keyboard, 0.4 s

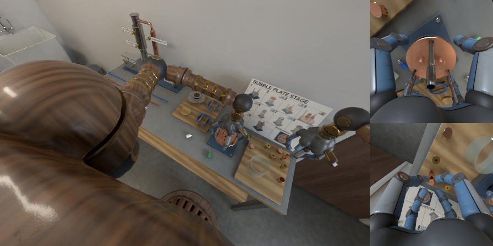R 566 654 274, 0 100 0, -65 -1 76, 35, tips 0 -28 179, 27 0 179, 0 27 179, -28 0 179. L 246 711 399, 0 100 -1, -31 0 -95, 148, tips 0 84 179, 84 0 179, 0 -84 179, -84 0 179. Camera 1609, 0 82 57, 100 0 0

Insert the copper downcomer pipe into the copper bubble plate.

L> r45 x26 thumb 0 -14 0 index -14 0 0 middle 0 13 0 ring 13 0 0
